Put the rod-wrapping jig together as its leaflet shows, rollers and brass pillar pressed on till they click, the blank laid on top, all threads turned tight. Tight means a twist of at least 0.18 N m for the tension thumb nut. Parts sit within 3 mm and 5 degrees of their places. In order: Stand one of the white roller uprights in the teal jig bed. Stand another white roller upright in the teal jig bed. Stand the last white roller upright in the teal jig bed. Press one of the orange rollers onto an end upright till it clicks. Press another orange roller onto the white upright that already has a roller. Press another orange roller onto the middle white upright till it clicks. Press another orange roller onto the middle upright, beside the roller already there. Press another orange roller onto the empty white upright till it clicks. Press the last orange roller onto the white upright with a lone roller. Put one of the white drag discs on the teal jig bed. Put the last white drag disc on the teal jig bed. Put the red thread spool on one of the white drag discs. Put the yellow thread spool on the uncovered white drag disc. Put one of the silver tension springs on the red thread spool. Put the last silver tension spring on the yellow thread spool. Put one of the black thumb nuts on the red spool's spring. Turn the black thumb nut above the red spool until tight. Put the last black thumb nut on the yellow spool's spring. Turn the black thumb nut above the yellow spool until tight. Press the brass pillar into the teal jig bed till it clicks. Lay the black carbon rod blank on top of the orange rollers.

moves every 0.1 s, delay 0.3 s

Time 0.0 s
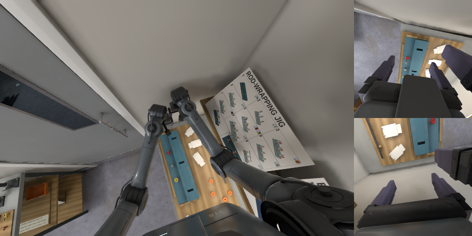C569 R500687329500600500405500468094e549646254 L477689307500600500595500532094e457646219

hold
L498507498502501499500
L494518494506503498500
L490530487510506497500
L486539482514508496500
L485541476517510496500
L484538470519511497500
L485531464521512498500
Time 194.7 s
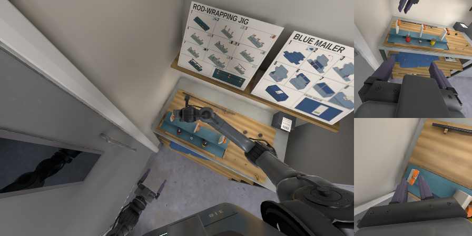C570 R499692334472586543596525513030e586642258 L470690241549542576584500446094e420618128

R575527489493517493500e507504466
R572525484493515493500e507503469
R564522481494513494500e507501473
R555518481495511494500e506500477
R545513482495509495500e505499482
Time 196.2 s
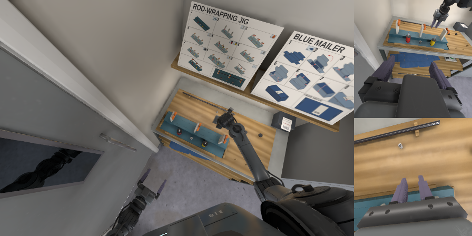C570 R573717323514596526588500453030e591647225 L470690241549542576584500446094e420618128

R508512534
R508513534
R508512535
R508512534
R508513533500499499500e490492535
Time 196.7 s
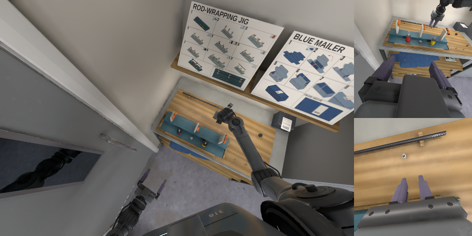C570 R576721335514596526588500453030e589647236 L470690241549542577584500446094e420618128

R506515524
R502516512
R501515503
R501513500501500500479
R500508500
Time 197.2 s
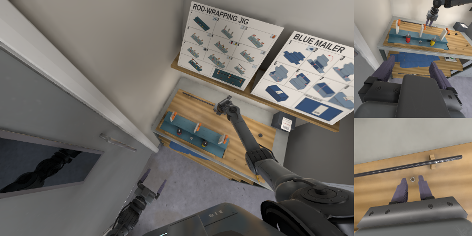C570 R581729352514596525589499454030e585643255 L470690242549542577584500446094e420618128

R500503500
hold
hold
hold
R500499500
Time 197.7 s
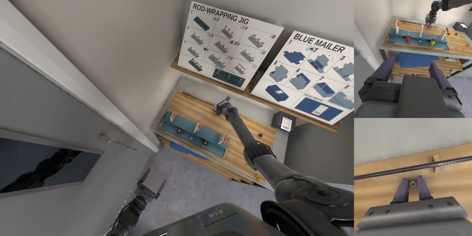C570 R581735353514595526589499454019e584642259 L470690241549542576584500446094e420618128

R500492500500500500497
R499483499500501500500
R496478490499504501500
R490478478499507501500
R483476465499511501500
R478473456498515501500
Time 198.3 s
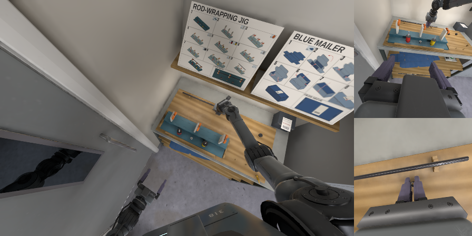C570 R581731353514595526588500453011e585642257 L470690241549542576584500446094e420618128

R476473452498518501500
R474475451499520501500
R472478450499521500500
R471479449499521500500
R471481448499522500500
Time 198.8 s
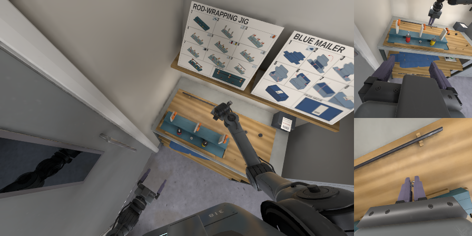C570 R571716334518596521575500434011e585648237 L470690241549542576584500446094e420618128

R471484447499523500500
R471489448499525499500e518494501
R471494449500526498500e515494509
R477502460500523498500e507497509
R485510474500519498500
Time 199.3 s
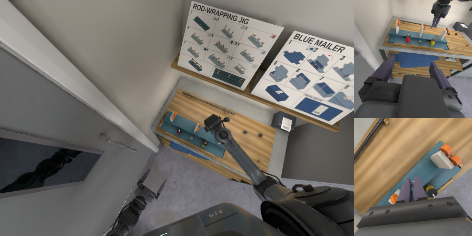C570 R555705306524596512542500409011e591647224 L470690241549542576584500446094e420618128

R492511486500512499500
R497506494500505499500
R499502497499502500500
hold
R500500500500500500500
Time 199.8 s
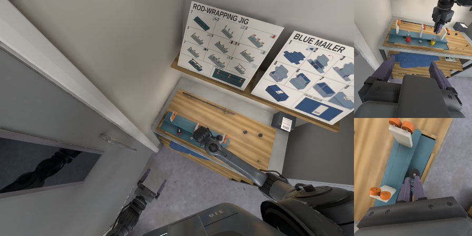C570 R544706289529596502507500400011e595645228 L470690241549542576584500446094e420618128

hold
hold
R505502500
R512505501
R513508501
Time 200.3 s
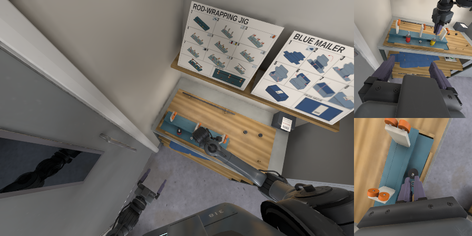C570 R544707288530596501504500400011e595646228 L470690241549542576584500446094e420618128

R507509501
R502509500
R500508500
R500505500
R500502500
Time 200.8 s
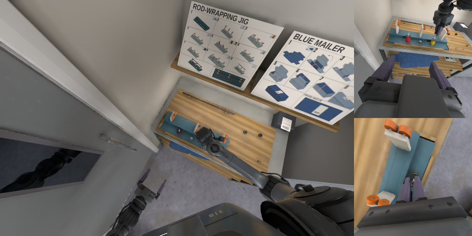C570 R548710288530596501504500400011e596645226 L470690241549542576584500446094e420618128

hold
hold
R500509500
R500518500
R500517500
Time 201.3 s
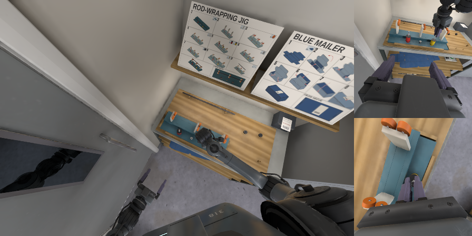C570 R548712288530595501504500400011e595645225 L470690241549542576584500446094e420618128

R500511500
R500506500
hold
hold
hold
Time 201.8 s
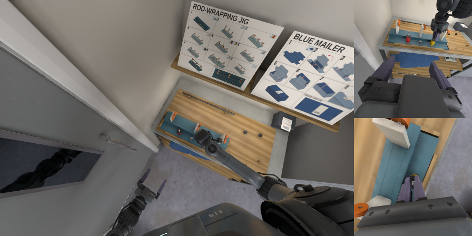C570 R548719288530595501504500400011e593646225 L470690241549542576584500446094e420618128

R500500500500500500512
hold
hold
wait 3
R500493500
R500482500
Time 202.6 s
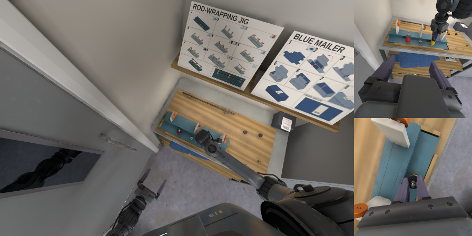C570 R548720288530595501504500400023e593646225 L470690241549542576584500446094e420618128

R503473501500500500521
R508468502
R519469505
R535473510
R547480513
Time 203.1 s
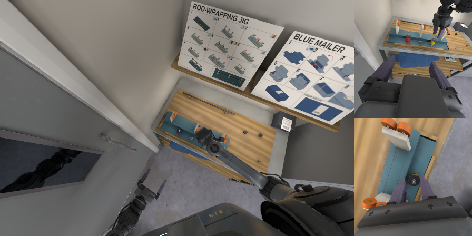C570 R549711288529596502504500400044e596645225 L470690241549542576584500446094e420618128

R552488515
R554494516
R555500516
R556504516
R555508516
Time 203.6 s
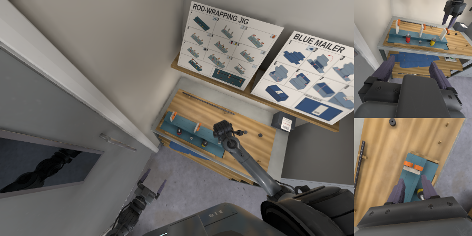C570 R569699293529596501504500400044e600643216 L470690241549542576584500446094e420618128

R555512516
R553516516
R552521516
R550526516
R544532514
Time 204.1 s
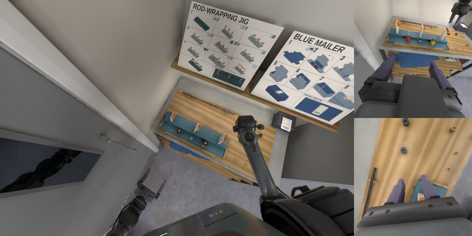C570 R603703302529596501504500400044e592645211 L470690241549542576584500446094e420618128

R536539511e494503525
R526540508e496502523
R513534506
R506522503
R501509501
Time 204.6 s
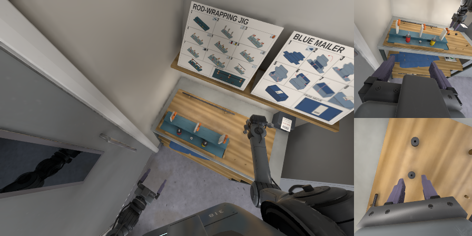C570 R626718307529596501504500400044e586648221 L470690241549542576584500446094e420618128

hold
hold
hold
R500501501
R500502501
R499508501
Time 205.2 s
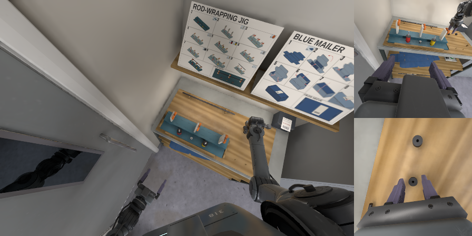C570 R630728309530596501504500400044e586649226 L470690241549542576584500446094e420618128

R498514501
R499515501
R500512501500501500471
R500507500
hold
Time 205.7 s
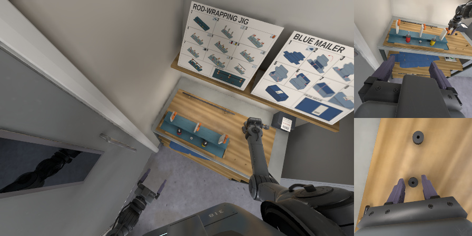C570 R629732309530596501504500400044e586649228 L470690241549542576584500446094e420618128

hold
hold
hold
hold
hold
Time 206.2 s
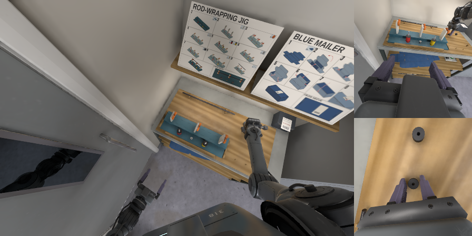C570 R629735309530596501503500400029e586649229 L470690241549542576584500446094e420618128

R500498500
R499488500500499500500
R498477500500497501500
R491466499498491502500
R481458500497484503500
R467459499497478504500
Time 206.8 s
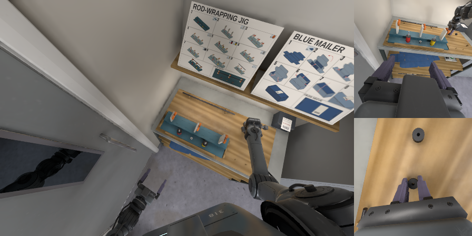C570 R629734309529596501503500400026e586649228 L470690241549542576584500446094e420618128

R455463498496475505500
R448469498496474504500
R445474499497474504500
R442479498498475504500
R439483498499475504500
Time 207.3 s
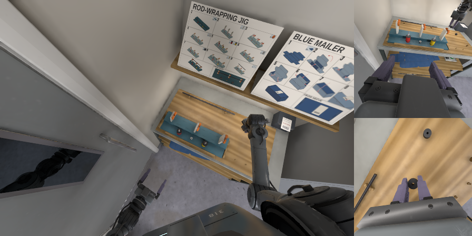C570 R615712309522597505536497407026e581649218 L470690241549542576584500446094e420618128

R439485498499475503500
R440487499500475503500e488500494
R440490499500475503500e490500495
R438493498500475503500
R438494498501475502500
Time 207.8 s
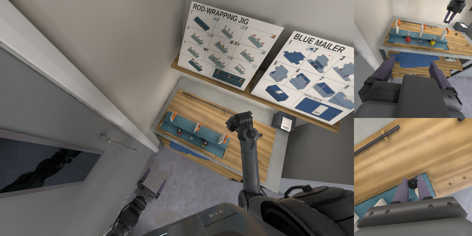C570 R583700309513599511575498434026e572650213 L470690241549542576584500446094e420618128

R438496498502475502500
R439498498503475502500
R438501499503474502500
R439504499503474502500
R439507499504473502500
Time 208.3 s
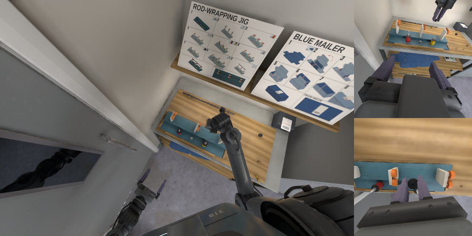C570 R549696309503599516597501477026e569650213 L470690241549542576584500446094e420618128

R444512498505473501500
R450516499506473501500
R465520500505477501500e511498524
R480520500504484500500e511498517
R491514499502491500500e508499510
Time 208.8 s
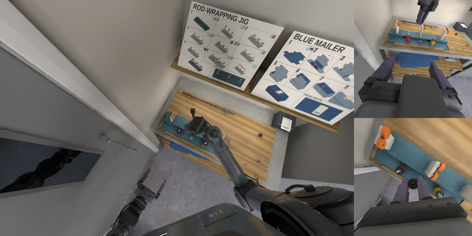C570 R518698308492597521597503523026e572651224 L470690241549542577584500446094e420618128

R498507500501496500500
hold
hold
R500500500
hold
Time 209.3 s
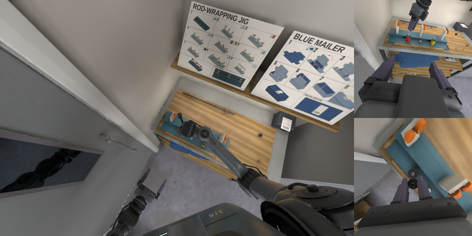C570 R504707308485596525585500553026e577650233 L470690241549542576584500446094e420618128

R499500501
R496503507
R493506511
R494508509
R497509504
R500510501
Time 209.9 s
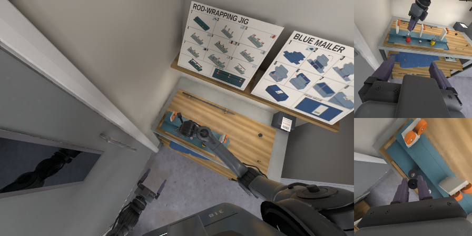C570 R504707310485596525585500553026e576650235 L470690241549542576584500446094e420618128

R500508501
R500508500500500501500
R500507500
R500505500
hold
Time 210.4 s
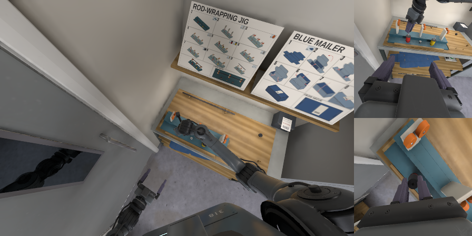C570 R502712312485596525585500553026e576650239 L470690241549542576584500446094e420618128

hold
R500500500500500500510
R500500500500500500504
R500501500496500497500
R501501499490500493500
R500500499486500491500
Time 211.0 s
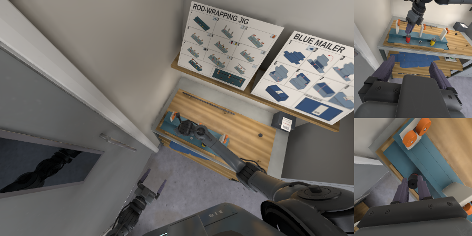C570 R502714312484596525585500553026e576649239 L470690241549542576584500446094e420618128

R501500498484500489500
R500500496487500491500
R497500496
R501501493
R507501488
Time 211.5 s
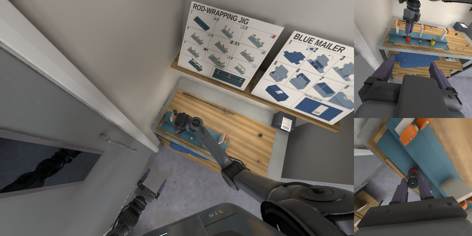C570 R502714311498600503585500553030e560650241 L470690241549542577584500446094e420618128

R509501490
R506501500
R500500512
R492499519
R489499519
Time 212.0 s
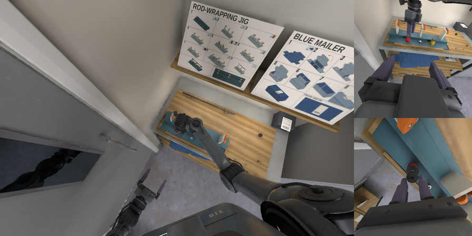C570 R504715308500600500585500553030e558650239 L470690241549542576584500446094e420618128

R490499513
R494499501
R500500487500500500500
R507501481
R511501481
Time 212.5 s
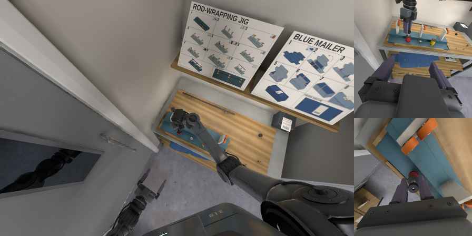C570 R501715315500600500585500553030e554648246 L470690242549542577584500446094e420618128

R510501489
R507501500
R500500511
R492499519
R489499519
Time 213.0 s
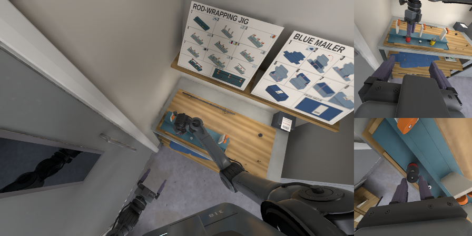C570 R505715308500600500585500553030e558650240 L470690241549542576584500446094e420618128

R489499513
R494499501
R500500488
R508501481
R512501481e510505477
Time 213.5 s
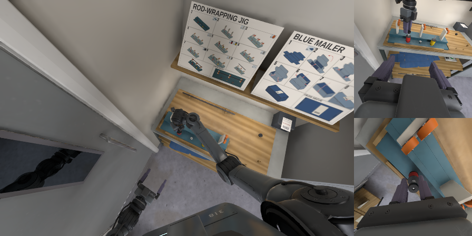C570 R500715315500600500585500553030e554648246 L470690242549542577584500446094e420618128

R510501488
R506501500
R500500512
R492500519
R490499519
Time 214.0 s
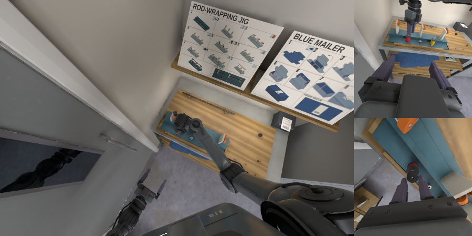C570 R505715308500600500585500553030e558650239 L470691241549542576584500446094e420618128

R490499512
R494499500
R500500488
R507501482
R511501481
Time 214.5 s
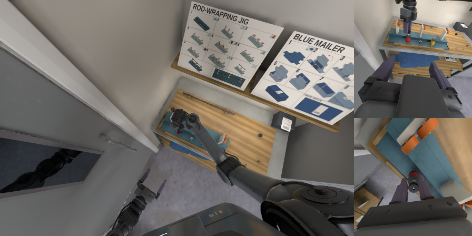C570 R501715314500600500585500553030e554648246 L470690242549542577584500446094e420618128

R511501488
R507501500
R500500512
R492499519
R489499519
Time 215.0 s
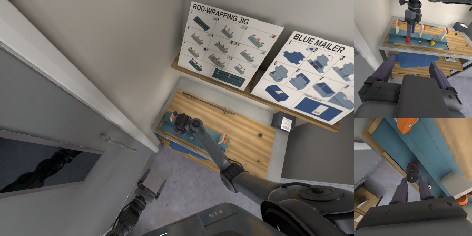C570 R505715308500600500585500553030e558650239 L470690241549542576584500446094e420618128

R490499512
R494499501
R500500488
R507501482
R511501481
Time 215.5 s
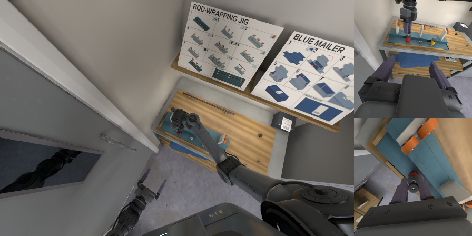C570 R501715315500600500585500553030e554648246 L470690242549542577584500446094e420618128

R511501488
R507501500
R500500512
R492499519
R489499518
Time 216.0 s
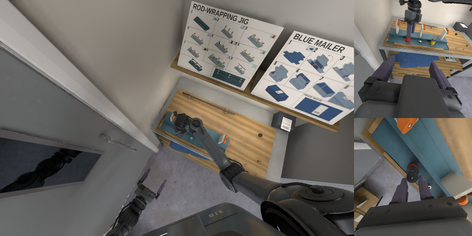C570 R505715308500600500585500553030e558650239 L470690241549542576584500446094e420618128

R490499512
R494499501
R501500489
R506501486
R505501493
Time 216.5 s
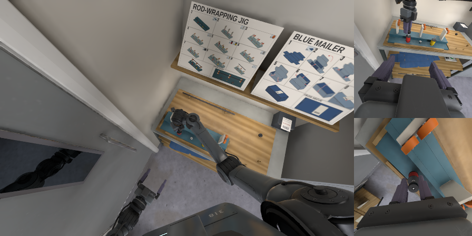C570 R501715315500600500585500553030e554648246 L470690242549542577584500446094e420618128

R503501499
hold
hold
hold
hold
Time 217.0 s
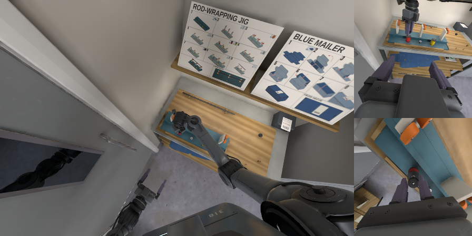C570 R503715311500600500585500553030e556649243 L470690241549542576584500446094e420618128

R498500499
R497500497
R503500492
R508500487
R509500493
R505500505
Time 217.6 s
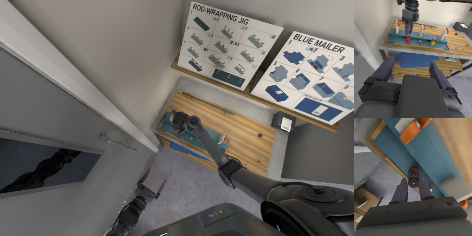C570 R502715311500600500585500553030e556649243 L470690242549542577584500446094e420618128

R496500515
R490500520e491496516
R490499517
R491499509
R496499497
